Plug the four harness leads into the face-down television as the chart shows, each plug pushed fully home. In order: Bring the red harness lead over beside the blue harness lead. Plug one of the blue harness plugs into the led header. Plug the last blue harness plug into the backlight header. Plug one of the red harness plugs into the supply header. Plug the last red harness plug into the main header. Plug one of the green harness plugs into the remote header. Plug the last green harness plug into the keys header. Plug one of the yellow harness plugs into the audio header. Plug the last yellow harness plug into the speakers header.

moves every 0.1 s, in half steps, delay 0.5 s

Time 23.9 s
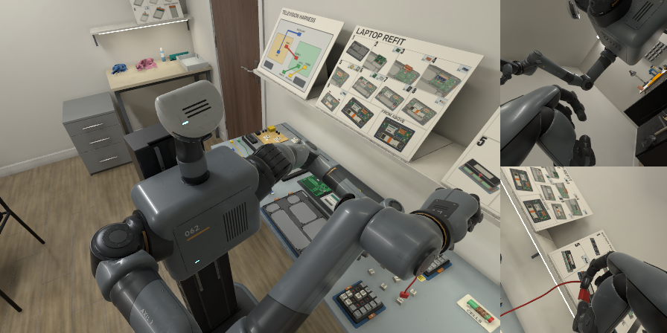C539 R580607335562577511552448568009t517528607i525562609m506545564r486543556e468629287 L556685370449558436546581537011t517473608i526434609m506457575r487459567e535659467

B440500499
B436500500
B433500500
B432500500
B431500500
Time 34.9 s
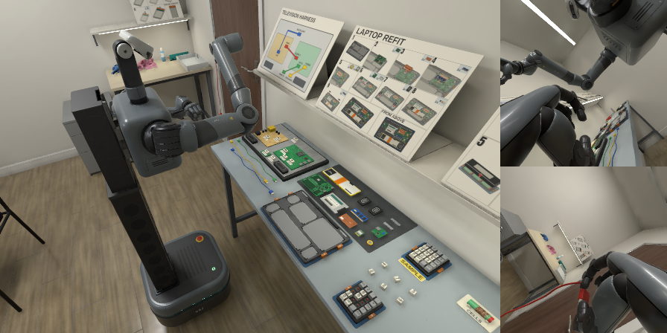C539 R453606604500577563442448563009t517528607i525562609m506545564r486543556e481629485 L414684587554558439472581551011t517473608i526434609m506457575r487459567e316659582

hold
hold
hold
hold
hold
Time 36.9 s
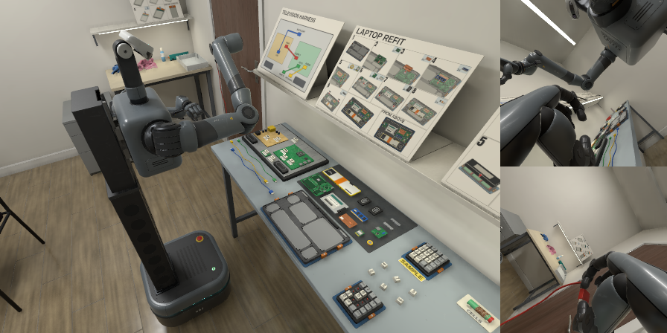C539 R453606604500577563442448563009t517528607i525563609m506545564r486543556e481629485 L414684587554558439472581551011t517473608i526434609m506457575r487459567e316659582

hold
hold
hold
hold
hold
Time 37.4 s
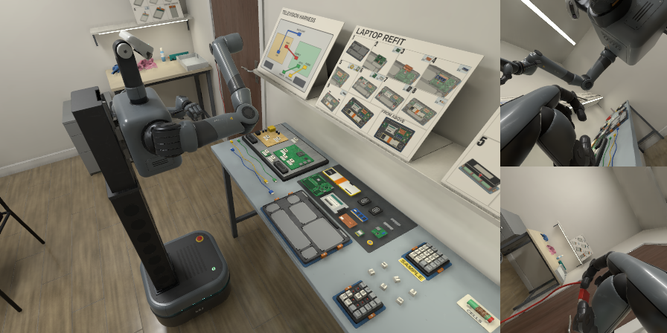C539 R453606604500577563442448563009t517528607i525563609m506545564r486543556e481629485 L414684587554558439472581551011t517473608i526434609m506457575r487459567e316659582

hold
hold
hold
hold
hold
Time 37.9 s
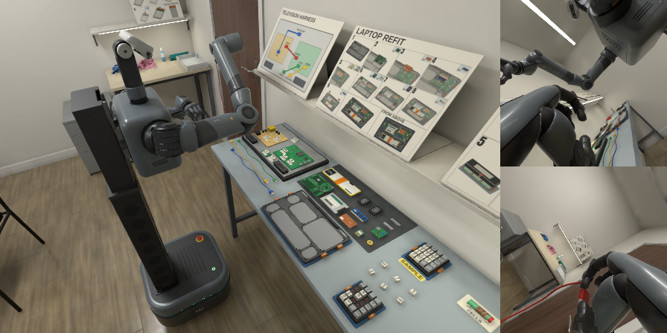C539 R453606604500577563442448563009t517528607i525563609m506545564r486543556e481629485 L414684587554558439472581551011t517473608i526434609m506457575r487459567e316659582

hold
hold
hold
hold
hold
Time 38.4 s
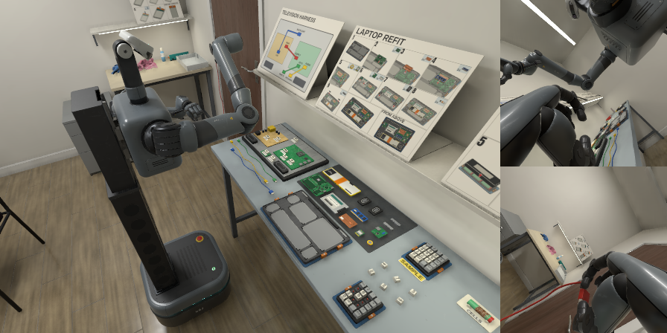C539 R453606604500577563442448563009t517528607i525563609m506545564r486543556e481629485 L414684587554558439472581551011t517473608i526434609m506457575r487459567e316659582

hold
hold
hold
hold
hold
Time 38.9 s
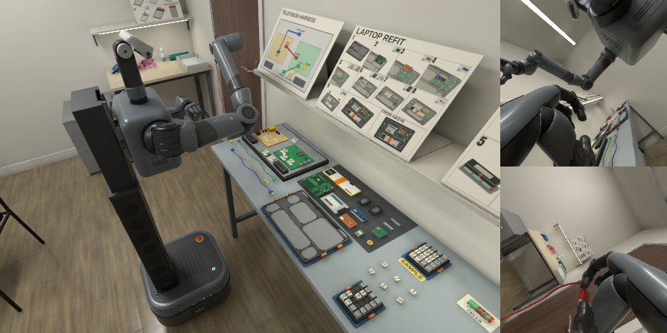C539 R453606604500577563442448563009t517528607i525563609m506545564r486543556e481629485 L414684587554558439472581551011t517473608i526434609m506457575r487459567e316659582

hold
hold
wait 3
R499502491498500499500
R497506480494498498500
R496510463489496496500
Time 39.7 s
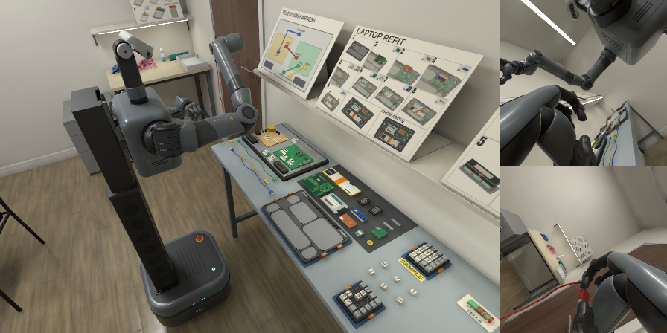C539 R453606604500577563442448563009t517528607i525563609m506545564r486543556e481629485 L414684587554558439472581551011t517473608i526434609m506457575r487459567e316659582

R495512447484496497500
R493516440482496496500i499494498
R492518438482494496500t500504498i499493497
R492516438482494496500t500505498i499492497
R494516439480494495500t501506497i500491496
R494516439480494495500t501507496i499490495
R491518440480494495500t502509496i499489495
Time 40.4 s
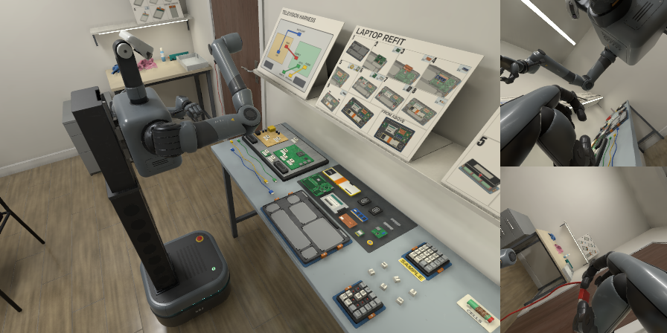C539 R452609596501582557440455566009t517528607i525563609m506545564r486543556e484629481 L414684587554558439472581551011t517473608i526434609m506457575r487459567e316659582

R492518438480494495500
R492518438480494495500
R495526441480494495500i499489494
R500536445480494497500
R509546450483494500500
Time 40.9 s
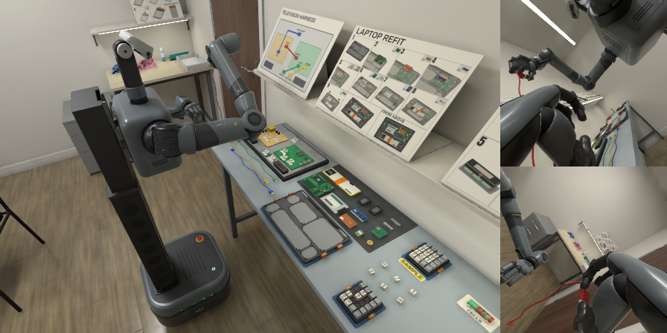C539 R450614578502590543435469569009t516528608i525562609m506545564r486543556e488629473 L414684587554558439472581551011t517473608i526434609m506457575r487459567e316659582

R516554455485494501500
R524560449488494504500
R530560438492494510500
R538558428496494518500t501508496i499490495
R543554420498492523500t502509495i499489494
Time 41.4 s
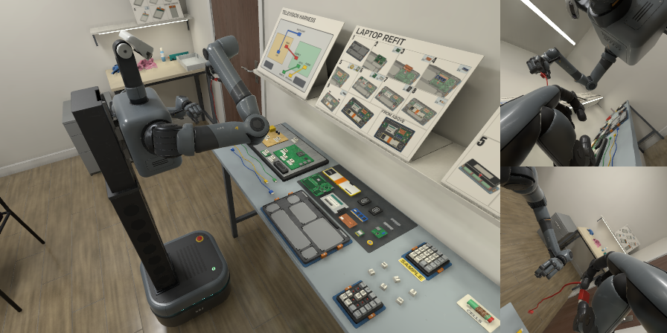C539 R449623560505597525429485569009t516528608i525562609m506545564r486543556e491632464 L414684587554558439472581551011t517473608i526434609m506457575r487459567e316659582

R545552414502492524500
R545552414502494524500
R544554416500494523500
R544556418501496522500 L502500501
R544560422500498517500 L513502507505500498500
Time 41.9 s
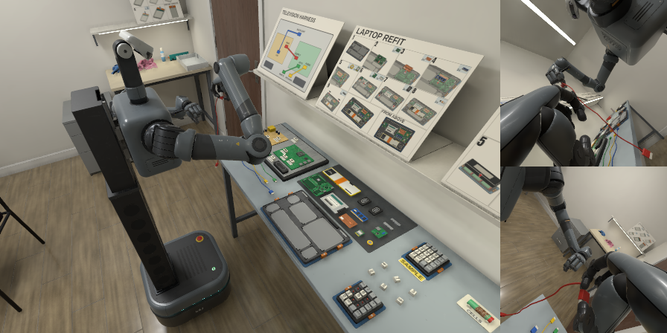C539 R456637545496598519427484567009t516528608i525562609m506545564r486543556e491643450 L414684587554558439472581551011t517473608i526434609m506457575r487459567e316659582

R542564423498498512500e459524429 L525502513512498496500
R540570427497502508500e460516433 L546504525521496495500
R539574431497506503500 L567506534529496491500
R535578436495508496500 L577508540533496490500
R534582440495508490500 L580508543536494489500
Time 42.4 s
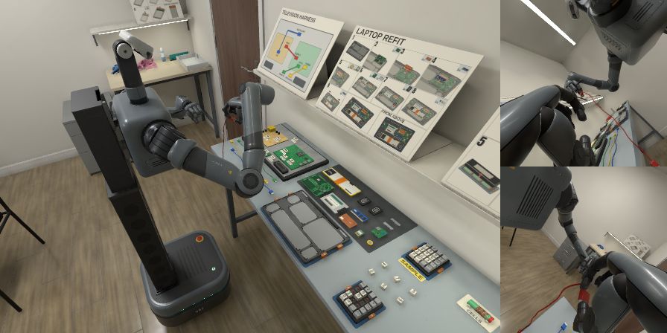C539 R467652522474594520429467562009t516528608i525562609m506545564r486543556e482659425 L414684587554558439472581551011t517473608i526434609m506457575r487459567e316659583

R531586443495512483500 L582508544536494487500
R527586448492514480500 L581508541536494487500
R524588449491514478500 L581508541536492489500
R525588452493514478500 L580510543536492489500
R522582457495514479500 L580512543536494487500
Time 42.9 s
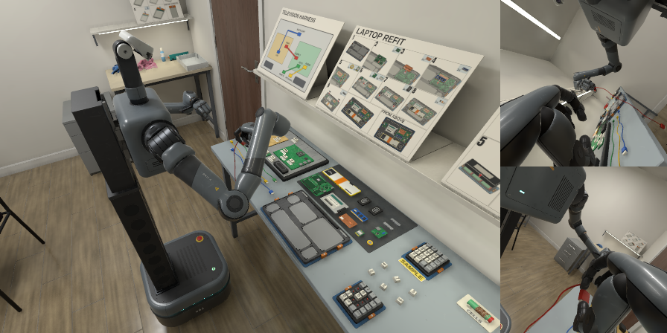C539 R478672502470593520433464565009t516528608i525562609m506545564r486543556e470665407 L429686595559565453475570567011t517473608i526434609m506457575r487459567e325661590

R519576464495512483500 L581512541536494487500
R514568473496508488500 L579510540534494488500
R508562482495506490500 L573510538531494490500
R507552487497506490500 L554508527524494493500
R505542491t502507496i499491495 L533504516517496495500
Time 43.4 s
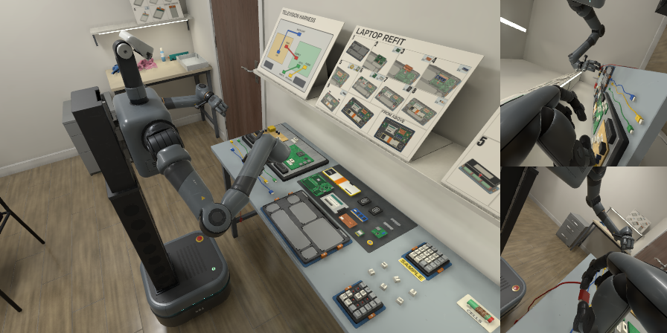C539 R486696487489598517437480575009t516528608i525562609m506545564r486543556e457666394 L452689607569570480478547586011t517473608i526434609m506457575r487459567e341663598

R500526494t502506497i500492496 L514502507
R499512497t502502498i500495498m500500499
R500504500t501502498
hold
hold
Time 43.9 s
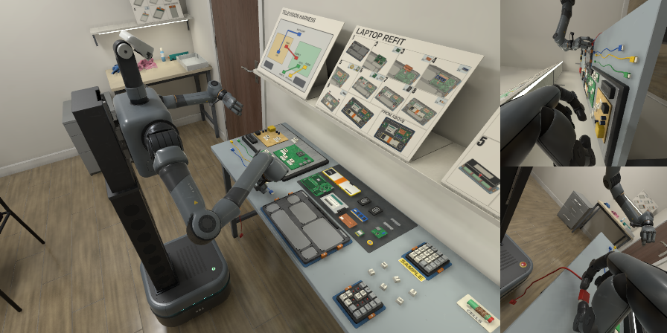C539 R490715480502599514442489581009t516528608i525562609m506545564r486543556e449667390 L472692619575566503477522595011t517473608i526434609m506457575r487459567e357663602

hold
hold
hold
hold
hold
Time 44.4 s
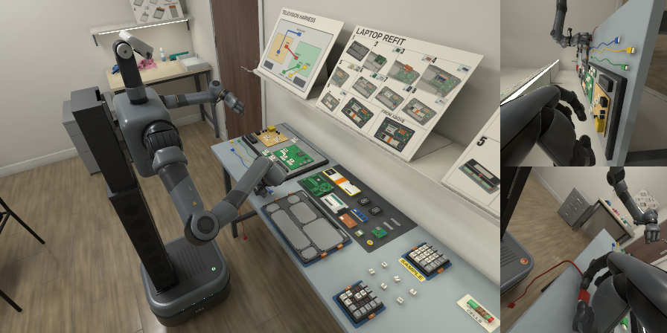C539 R490718479502599514442490581009t517528608i525562609m506545563r486543556e448668390 L474692620576564506477519595011t517473608i526434609m506457575r487459567e358663603

hold
hold
hold
hold
hold
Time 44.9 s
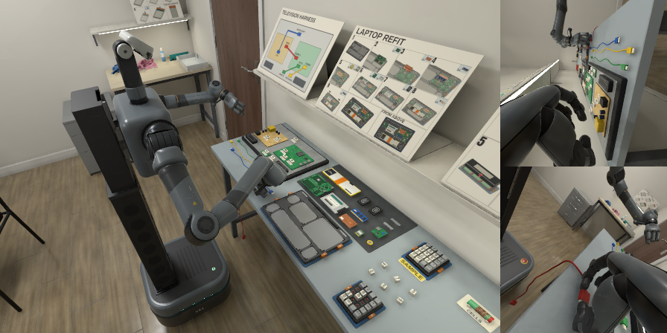C539 R490718480502599514442490581009t517528608i525562609m506545563r486543556e448668390 L474692620576564506477519595011t517473608i526434609m506457575r487459567e358663603

hold
hold
hold
hold
hold
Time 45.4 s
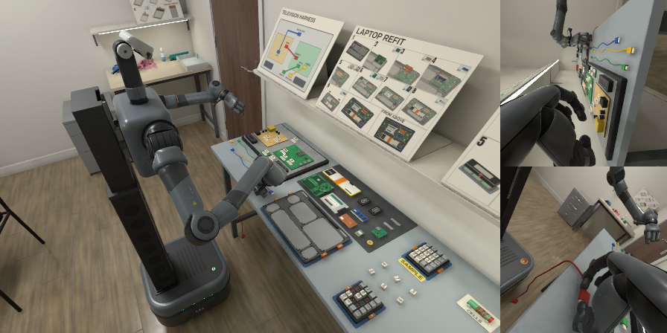C539 R490718480502599514442490581009t517528608i525562609m506545563r486543556e448668390 L474692620576564506477519595011t517473608i526434609m506457575r487459567e358663603

hold
hold
hold
hold
hold
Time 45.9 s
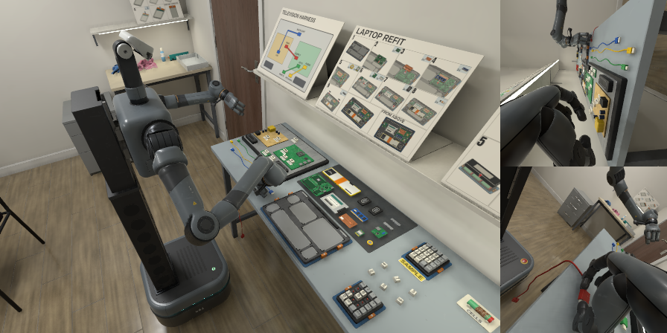C539 R490718480502599514442490581009t517528608i525562609m506545563r486543556e448668390 L474692620576564506477519595011t517473608i526434609m506457575r487459567e358663603

hold
R500492500
R499480502
R497460508499502504500
R493442514499504510500
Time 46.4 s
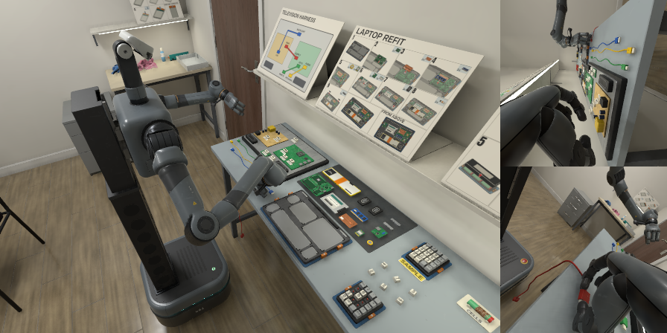C539 R490718479502599514442490581009t517528608i525562609m506545563r486543556e448668390 L474692620576564506477519595011t517473608i526434609m506457575r487459567e358663603

R483426530497506514500
R476418545496508518500t500503498m500500501
R473418552497508522500t500502498
R473418554497508522500t501503498i500495497
R471418553497508522500t501502498
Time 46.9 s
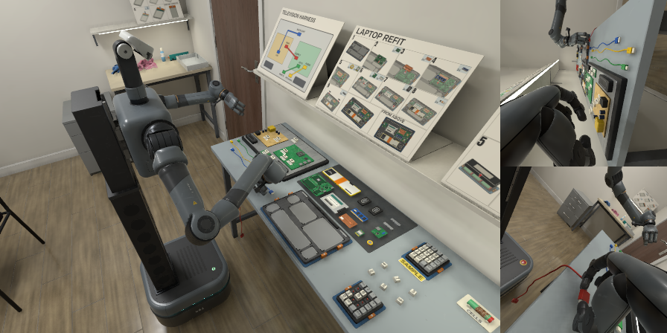C539 R490714480501599514442490581009t517528608i525562609m506545563r486543556e449667389 L474692620576564506477519595011t517473608i526434609m506457575r487459567e358664603

R471418553497508520500
R471420553498508516500
R470424555498508512500t501503497i500494497
R469430559497506508500t501502498i500495498
R466434562497504503500
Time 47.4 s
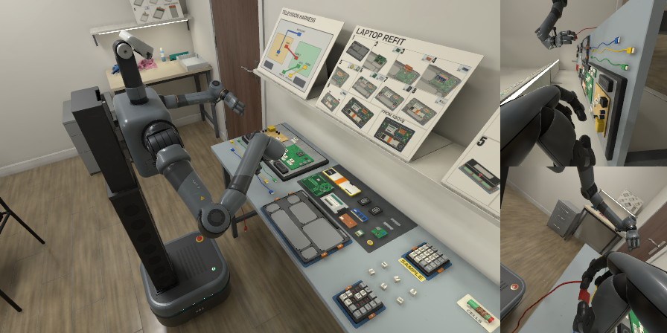C539 R483692492486598510451484585009t517528608i525562609m506545564r486543556e458665395 L474692620576564506477519595011t517473608i526434609m506457575r487459567e358663603

R465438564497504497500
R464442566499504491500t500504498i499493497
R464446568500504487500t500505497i499492496
R464450568500504483500t501506497
R463452570498504480500t501508496i499490495
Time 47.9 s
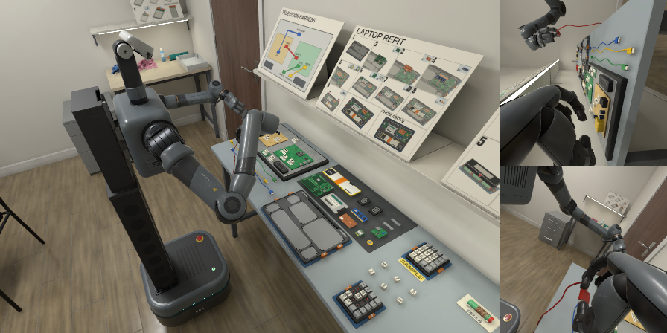C539 R474670507473596508459481589009t517528607i525562609m506545564r486543556e471663406 L474692620576564506477519595011t517473608i526434609m506457575r487459567e358663603

R463454570498502480500t502509496i499489494
R465454570498502480500
R465454570499502478500
R465454570499502478500
R466454567501502479500
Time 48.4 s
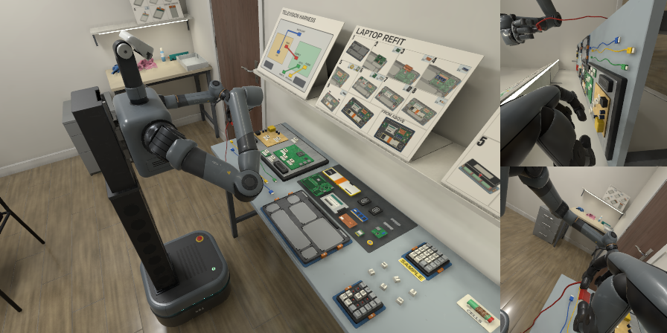C539 R465655525483598506461487591009t516528608i525562609m506545564r486543556e484655424 L474692620576565506477519595011t517473608i526434609m506457575r487459567e358663603

R471456558500502483500
R478458550499500485500
R486460540500500487500t502507496i499491495
R491462531501502490500t502506497i500492496
R495464526501502492500t502507496i499491495
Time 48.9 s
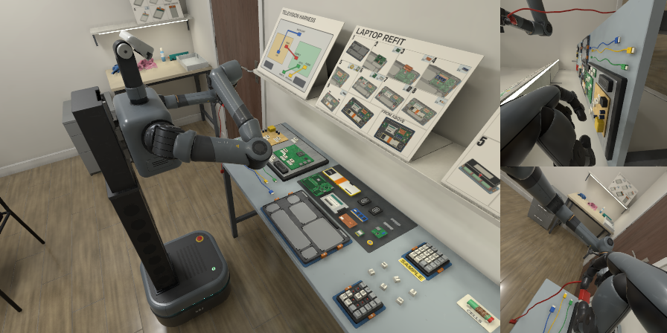C539 R455642545502600503461498592009t516528608i525562609m506545564r486543556e492640449 L474692620576565506477519595011t517473608i526434609m506457575r487459567e358663603

R499468521500500494500t501503497i499494497
R503472516500500494500t501502498i500495498
R505474515
R509476512501500498500
R510478508
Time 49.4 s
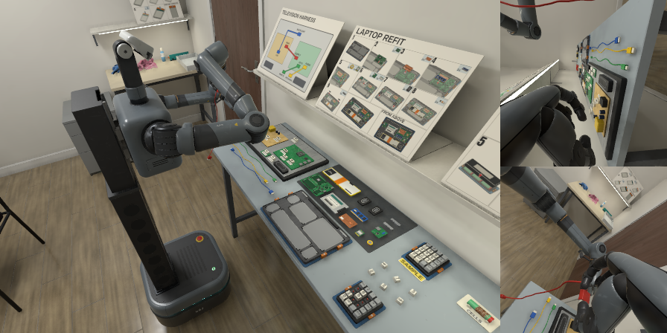C539 R450631558516599502462504592009t516528608i525562609m506545564r486543556e491626466 L474692620576564506477519595011t517473608i526434609m506457575r487459567e358663603

R510480508
R513480507
R513480507501500498500
R511482506
R511484506
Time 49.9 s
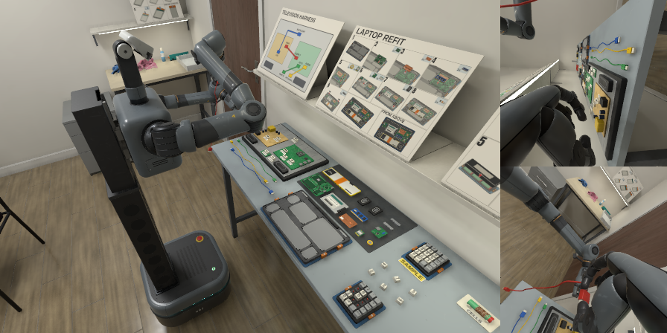C539 R451623563520598502463506593009t517528608i525562609m506545564r486543556e489619472 L474692620576564506477519595011t517473608i526434609m506457575r487459567e358663603

R511484504
R509488503
R506492502
hold
hold
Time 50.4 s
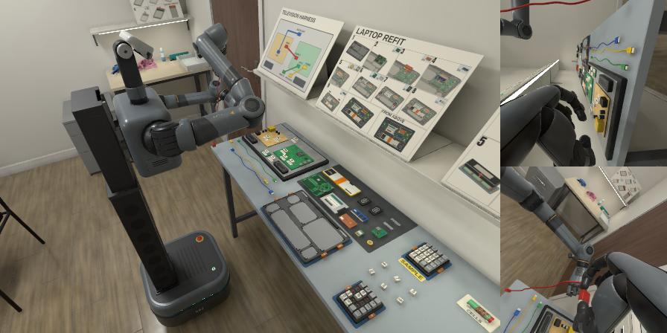C539 R455618565521598502463506593009t517528608i525562609m506545564r486543556e488616473 L474692620576564506477519595011t517473608i526434609m506457575r487459567e358663603

hold
hold
hold
hold
hold
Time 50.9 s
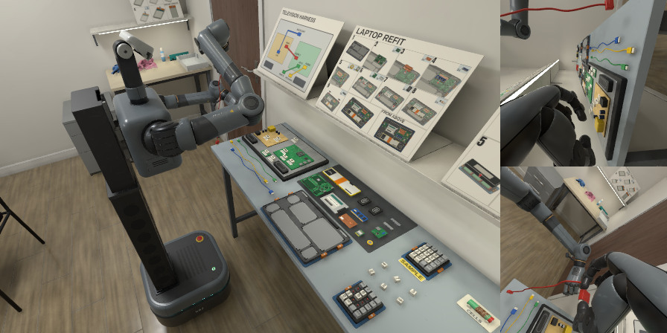C539 R457615566521598502463506593009t517528608i525562609m506545564r486543556e487614474 L474692620576564506477519595011t517473608i526434609m506457575r487459567e358663603

hold
hold
hold
hold
hold
